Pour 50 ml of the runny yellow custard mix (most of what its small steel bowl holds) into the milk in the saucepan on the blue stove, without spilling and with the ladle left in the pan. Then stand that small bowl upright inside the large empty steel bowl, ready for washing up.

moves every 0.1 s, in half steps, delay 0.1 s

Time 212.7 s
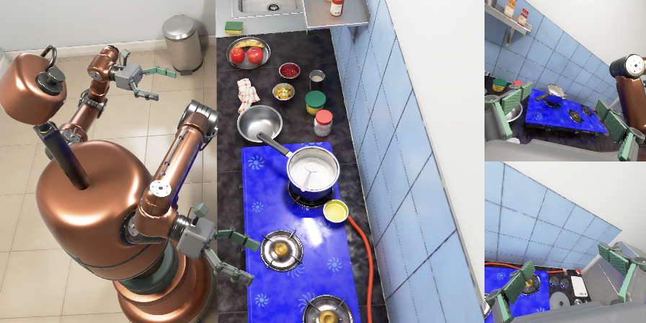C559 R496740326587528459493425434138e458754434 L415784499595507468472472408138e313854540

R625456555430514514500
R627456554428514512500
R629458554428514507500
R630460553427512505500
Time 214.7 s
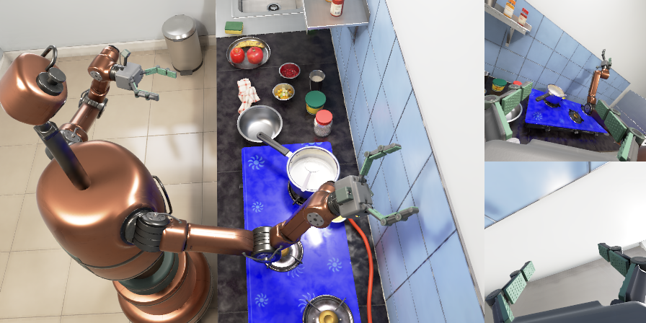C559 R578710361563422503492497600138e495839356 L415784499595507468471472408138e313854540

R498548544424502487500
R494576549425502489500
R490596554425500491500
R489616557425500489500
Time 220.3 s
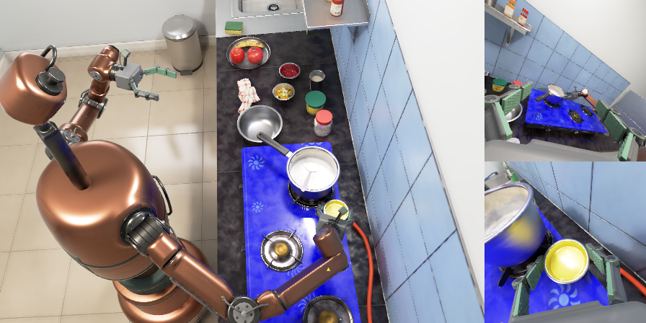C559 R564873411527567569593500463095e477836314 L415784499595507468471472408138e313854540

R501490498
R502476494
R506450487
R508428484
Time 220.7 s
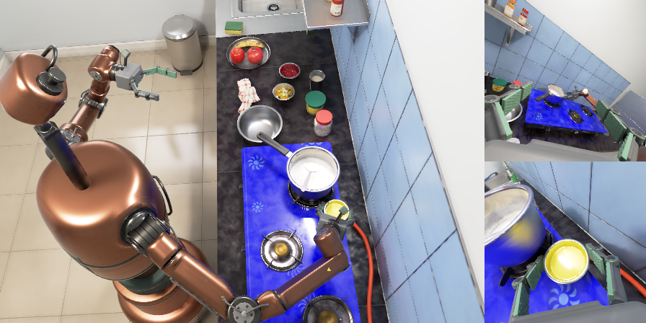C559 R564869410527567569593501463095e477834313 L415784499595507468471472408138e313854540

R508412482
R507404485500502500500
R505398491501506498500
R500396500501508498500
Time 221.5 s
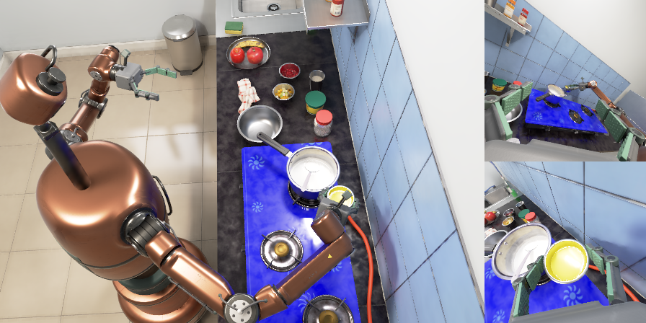C559 R562838413535567565588500452095e478814310 L415784499595507468471472408138e313854540

R433482572500526500500
R431496574500524500500
R436500569502522501500
R443502561502520501500e507426528
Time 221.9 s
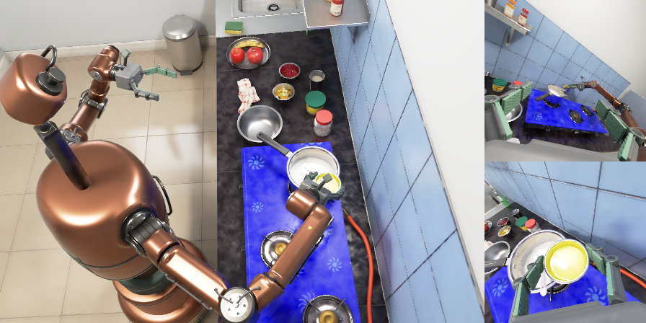C559 R551836426546567559579499439095e477798311 L415784499595507468471472408138e313854540

R457500547502516501500e510454527
R470500532500512500500
R484500516
hold
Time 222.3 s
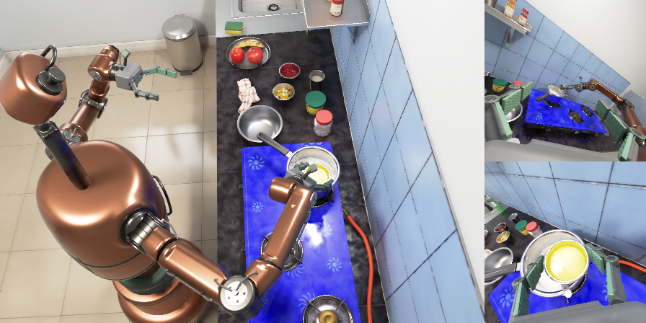C559 R544837432551567555574500432095e479793315 L415784499595507468471472408138e313854540

hold
R498498499
hold
hold
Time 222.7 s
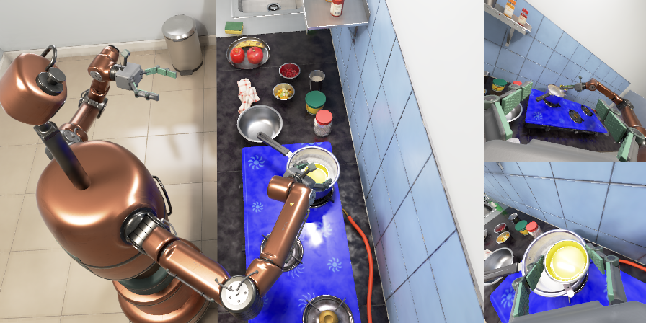C559 R544837432550567555574500432095e479793315 L415784499595507468471472408138e313854540

hold
R500498500497500503500
R500498500492502506500
R499496502482502511500
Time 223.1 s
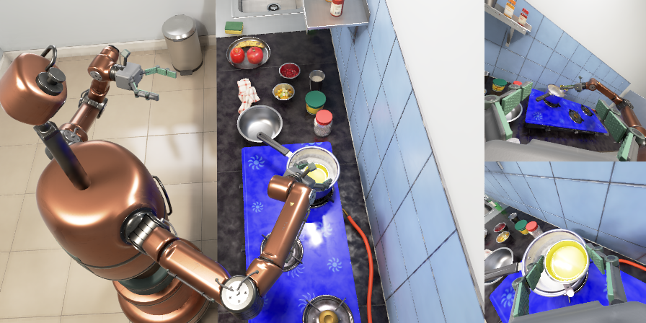C559 R544837432549569553574500432095e480795316 L415784499595507468471472408138e313854540

R499494504472500514500
R498492506466500518500
R498492506464500519500
R498492506464500518500
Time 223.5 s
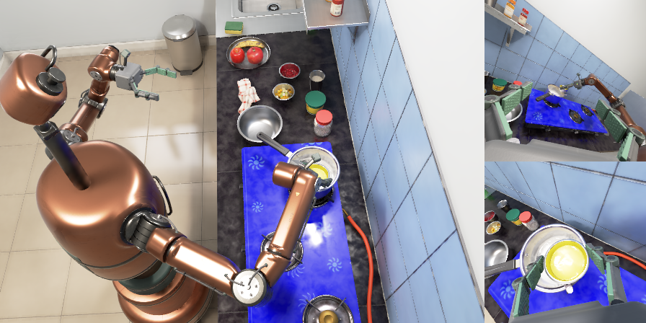C559 R544836433542582539574495433095e489803327 L415784499595507468471472408138e313854540

R498492506464500518500
R501494504470500515500
R501496504473500512500
R501498503478500509500
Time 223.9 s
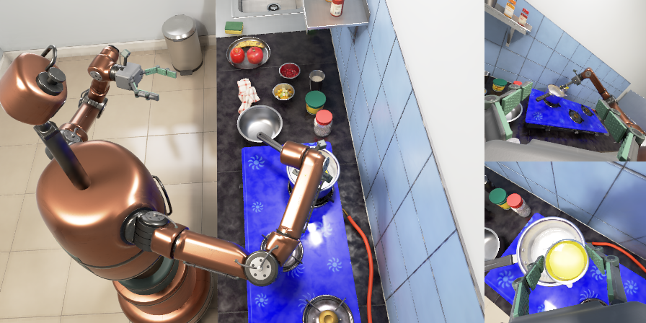C559 R545835434533592523575489434095e496805342 L415784499595507468472472408138e313854540

R499496502480500508500
R501496503482500509500
R501496504485500508500
R501498503485500508500
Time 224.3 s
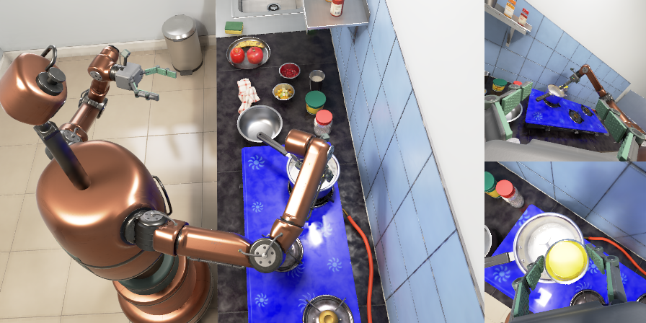C559 R545835434527595512576486436095e498804351 L415784499595507468471472408138e313854540

R501498503485500508500
R499498504485500508500
R501498504485500508500e507486542
R501498504483500507500
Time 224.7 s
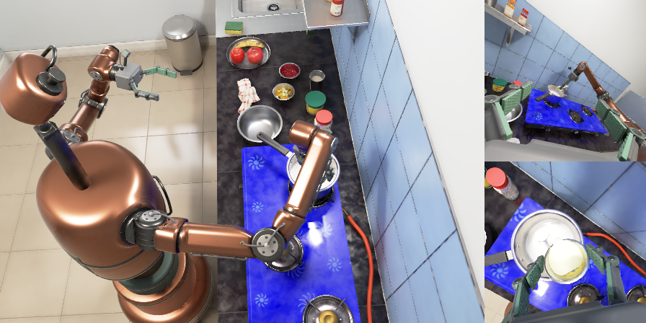C559 R545835435523597503576484437095e500803358 L415784499595507468471472408138e313854540

R501498504483500507500e504476544
R501498504483500507500
R501498504485500508500e502478539
R501500503487500506500
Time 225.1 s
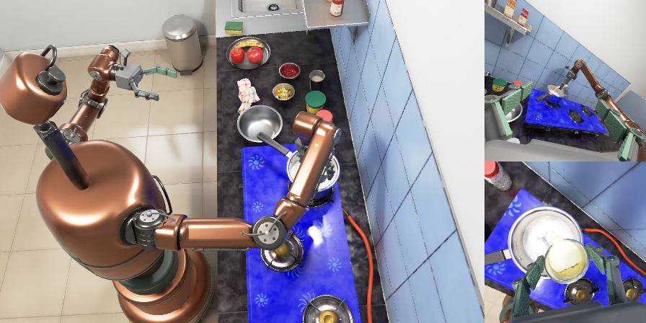C559 R545835436518598493577482439095e500799366 L415784499595507468471472408138e313854540

R501498503490500505500e500480525
R499498502492500504500
hold
hold
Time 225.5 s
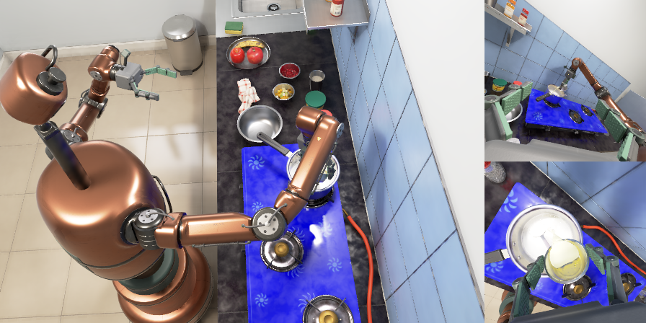C559 R545834436515598488578481440095e500797370 L415784499595507468471472408138e313854540

hold
hold
hold
R499498497503500497500
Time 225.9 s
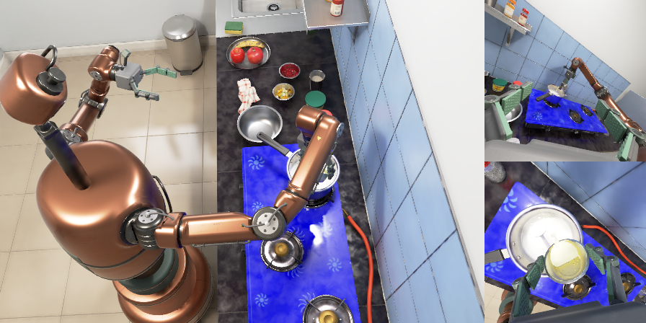C559 R546835436515598488578481440095e500797370 L415784499595507468471472408138e313854540

R499498497510500495500e498490470
R498496493518500491500
R497494490527500488500
R495494490535500484500
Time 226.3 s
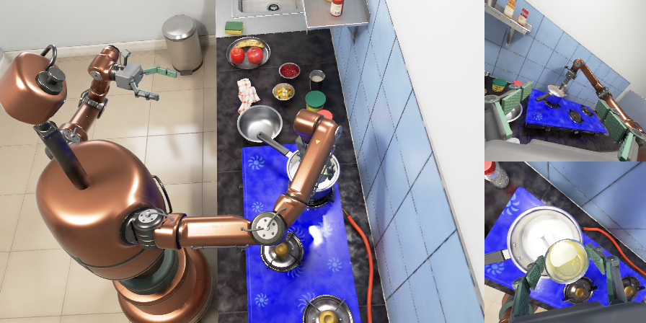C559 R545834435520598497577482438095e500796362 L415784499595507468471472408138e313854540

R495496490538500481500
R494496492540500482500
R494496492540500482500
R494496494540500482500
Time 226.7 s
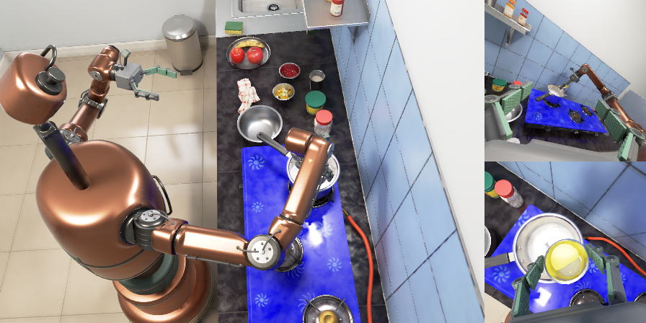C559 R545834434532593519575488435095e495796343 L415784499595507468471472408138e313854540

R496496494541500480500
R497498497541500480500
R497498497539500479500
R497500497538498481500
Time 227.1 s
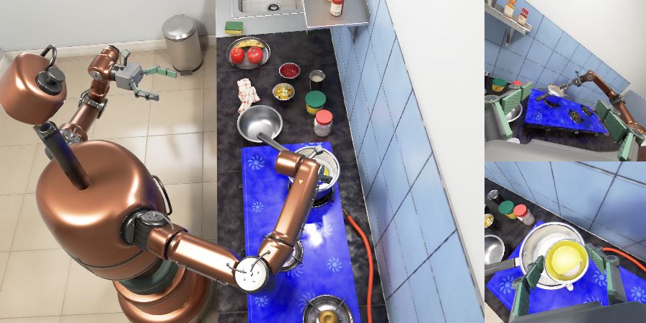C559 R544834433543581540573494432095e486791326 L415784499595507468471472408138e313854540

R496500499536498482500
R498500499528498486500
R498498499520500492500
R501498498510500495500
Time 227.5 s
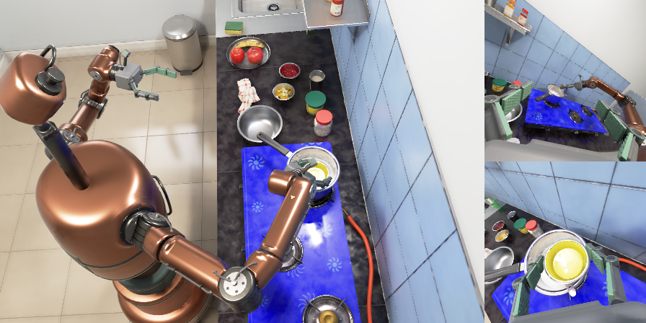C559 R544834433550568554573500432095e478783317 L415784499595507468471472408138e313854540

hold
hold
R500500500
hold
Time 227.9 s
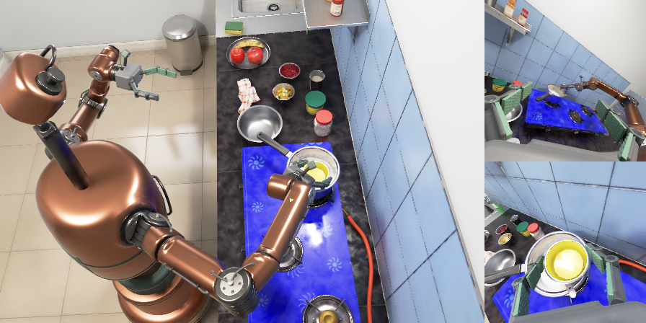C559 R544834433550567555573500432095e477782317 L415784499595507468471472408138e313854540

hold
hold
R494494511
R487492525500502500500
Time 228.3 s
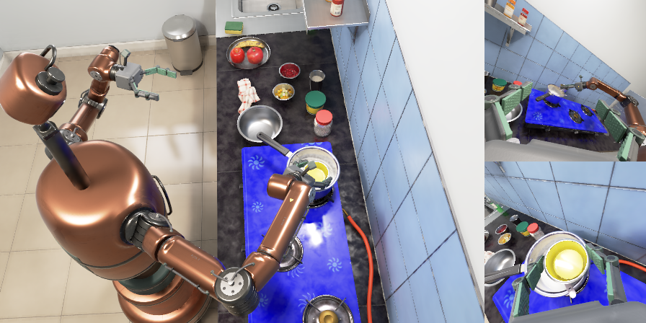C559 R544834433550567555573500432095e477782317 L415784499595507468471472408138e313854540

R474488550497506501500
R462484574498508499500
R453482596498510499500
R446484610500512500500
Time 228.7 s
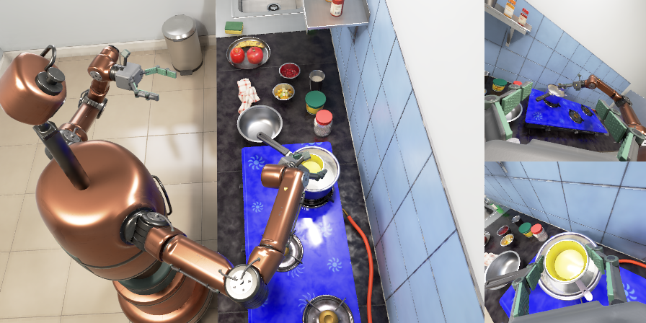C559 R538832445552568552571500429095e486792325 L415784499595507468471472408138e313854540

R441488617501514498500
R440494621501512498500
R438498620501512498500e549542650
R440502621500512500500e537530652
